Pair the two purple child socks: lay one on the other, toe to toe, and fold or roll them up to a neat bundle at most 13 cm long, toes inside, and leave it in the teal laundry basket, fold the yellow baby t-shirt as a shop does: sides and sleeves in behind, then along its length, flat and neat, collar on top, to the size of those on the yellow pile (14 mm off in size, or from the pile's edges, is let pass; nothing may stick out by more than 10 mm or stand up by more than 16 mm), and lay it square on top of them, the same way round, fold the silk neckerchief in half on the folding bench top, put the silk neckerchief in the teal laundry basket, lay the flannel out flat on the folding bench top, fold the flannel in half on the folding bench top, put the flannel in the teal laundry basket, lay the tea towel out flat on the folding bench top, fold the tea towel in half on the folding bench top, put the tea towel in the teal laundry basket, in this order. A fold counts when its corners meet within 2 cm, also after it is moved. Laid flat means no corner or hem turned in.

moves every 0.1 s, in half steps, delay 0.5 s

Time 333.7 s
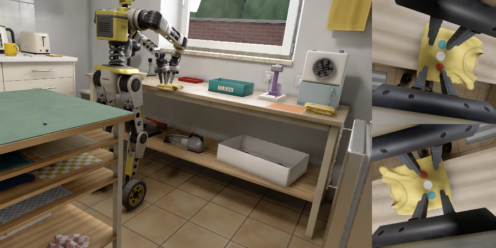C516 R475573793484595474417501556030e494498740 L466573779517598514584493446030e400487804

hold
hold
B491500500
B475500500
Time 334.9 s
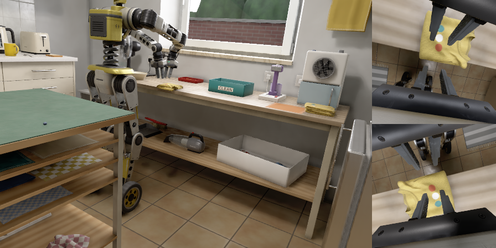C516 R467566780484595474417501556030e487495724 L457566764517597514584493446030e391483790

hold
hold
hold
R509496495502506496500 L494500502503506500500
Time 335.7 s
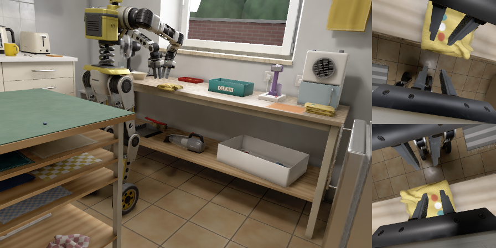C516 R466566777483595474417501556030e486495723 L456566761517598514584493446030e390483788

R533488477515528484504 L482500513518530500500
R532490478517528486500 L483500511518530500500
R529492478520528486500 L485500510520530502504e503482500
R524492479521528488500 L488500508520530502500e507482496
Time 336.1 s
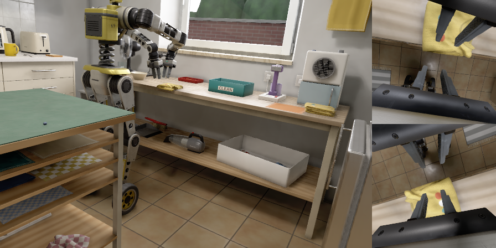C516 R470564774488597481423503564033e494493715 L453566762520596518577496436034e388481790

R520494483519528489504 L491500505520528502500e509488495
R515498487519528489500 L495500504523528502500e513492491
R511500488521526490500 L497502503523526502505
R507500486523526491500 L498502501523526502500
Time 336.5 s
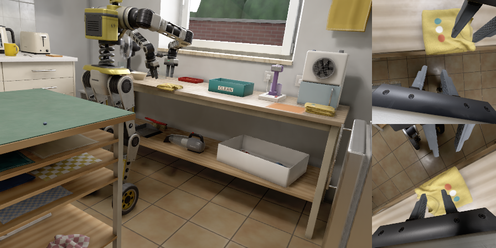C516 R477562769497600495439502579037e503491704 L449566765524594526561506421038e387478790

R503504485523528491505 L500506500524526503503
R500504484522528492500 L501504502525524502500
R499504483523526493500 L501506502525522502503
R497506481525526492500 L501508502525522502500e512520490
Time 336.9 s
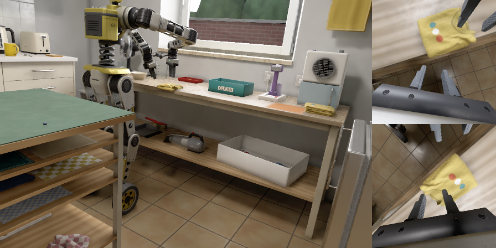C516 R481561766506599510456494590041e508490695 L448566766530589535542520412043e390476789

R497506481525526492504e506518474 L503508503527522504503e503534495
R497506481525526495500 L500510503527520504500e502540493
R496506483527526495503 L501508502527520504503e502538490
R494510481527524495500 L503510503527518504500e502536490
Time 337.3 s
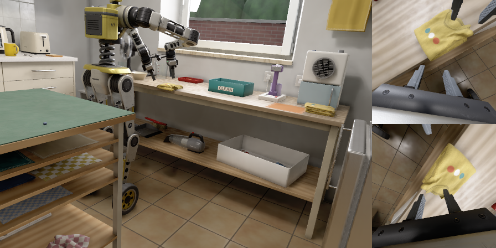C516 R481562762516596525474480594046e509492688 L448567766536582544525537411049e394476786

R494508481529522497500 L503512503527518504503e502534490
R496508483529522497500 L501512504527518504500e501538489
R494510484529522497506 L503512503528516505504e498540488
R494512487530520498500 L503512503528514505500e498540486
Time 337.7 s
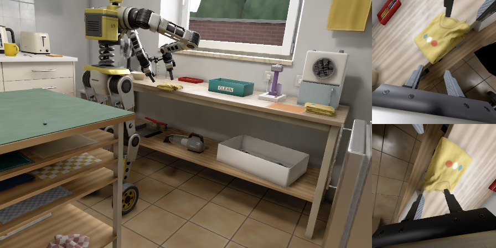C516 R481563758527588538491463592053e510497682 L448569767542574553510555417055e395484784

R497512490533518498503 L503514503529514504506e500538484
R498512494531518497500 L504518502529514504500e499544480
R497514497531516497505 L507520502531514503505e499548477
R497520500533516498500 L507522502532512504500e498548473
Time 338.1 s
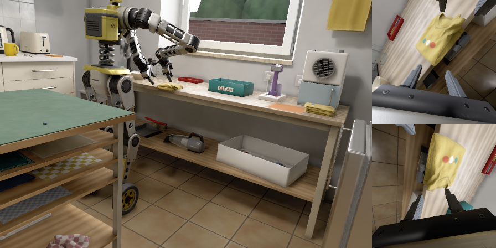C516 R480565754537578551504444583059e508503677 L448571768548563561498570429062e395492782

R497528500533514498506 L508522501532512504504e497548471
R494532502533512496500 L510520499528510502500e494546474
R491536502535512494505 L508520501525508502500e491542477
R490536503534510497500 L506514500520506502500e492532481
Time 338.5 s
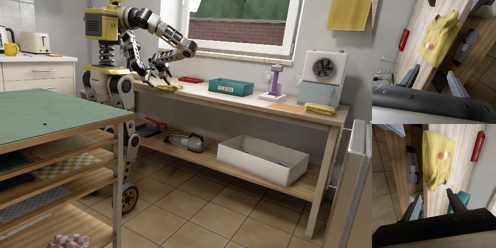C516 R479567753546564561514426566067e505511673 L449574768552550569489584447073e395501778

R491534505530508498500 L504508499514504501500e493522485
R493528504523506499500 L504504499
R494518502514504498500 L503502500500500500503
R498510501507502499500
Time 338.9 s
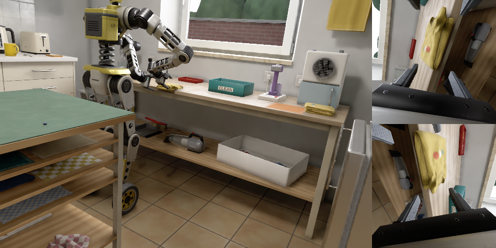C516 R478574753554547570518412545078e498520673 L451579768557535574483593469077e393511772

R500502500503500500503
hold
hold
hold
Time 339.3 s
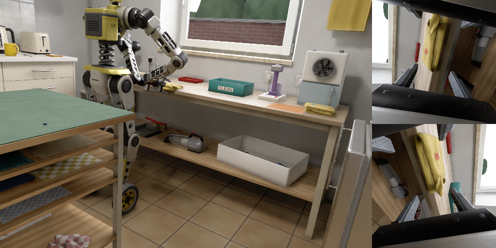C516 R476580753559531575518405525078e492526674 L452581768559529576482596477077e393514770

hold
hold
R505502506500500500496 L504502507500500500496
R512504514500500500491 L509504513500500500491e490506503
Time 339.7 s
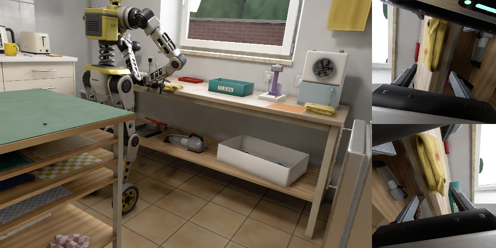C516 R476581753559529575518404523081e491527674 L452581768559529575482596477080e393514770

R515506521 L516506518e483512504
R517506523500500500496 L518506521500500500496e483514504
R517506523 L518506524e483514504
R515506521 L518506521e481514503
R514504517 L513504518e484512500
R510502512 L509502511e490508501
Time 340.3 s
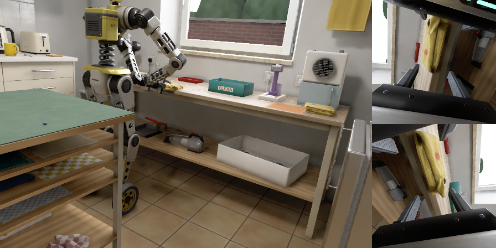C516 R478581756559529575518404523072e491526675 L454582771559530575482596477071e391515771

L504502505e494504500
R501500502500500500497 L501502502500502500497
hold
hold
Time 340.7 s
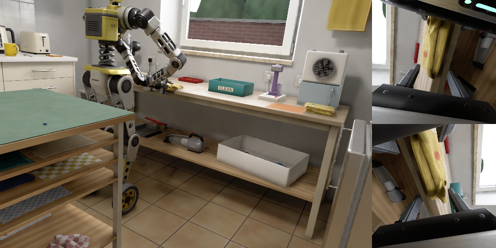C516 R481583760559529575518404523068e491526677 L458583775559529575482596477067e387518771

hold
hold
hold
hold
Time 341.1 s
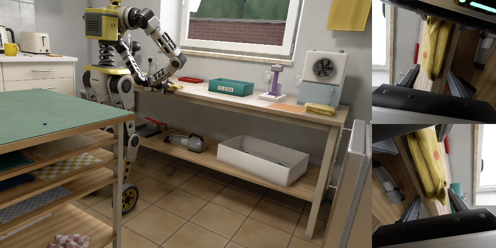C516 R482583761559529575518404523065e491526678 L458583776559529575482596477067e386519771

hold
hold
R500502500500500500491 L501500502500500500491
R501502502500500500482 L501500502500500500482e492508499
L501500502e489512499
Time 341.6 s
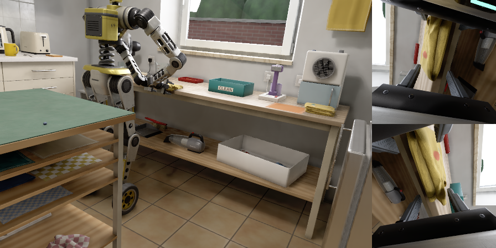C516 R482583761559529575518404523065e491526678 L458583776559529575482596477064e386518771

R503500503500500500491 L501500502500500500491e489512499
L501500502e490510498
R501500502500500500490 L501502502500500500490e490508498
R501500502
R501500502500500500490 L501502502500500500490
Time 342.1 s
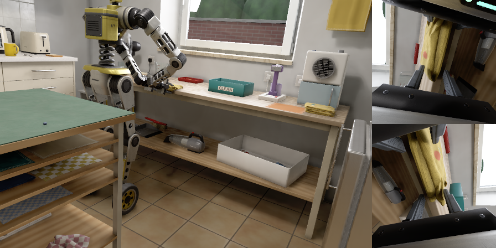C516 R482583761559529575518404523047e491526678 L459583776559529575482596477046e385520771

R503500503 L503500503
R503500503500500500491 L501500502500500500491
L501500502
R501502502500500500495 L501502502
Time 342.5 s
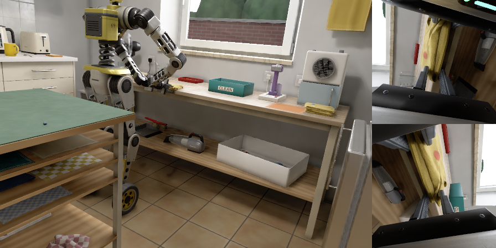C516 R482583762559529575518404523028e491526678 L459583777559529575482596477027e383521771

R501502502500500500495 L501502502
R501502502 L501502502
hold
hold
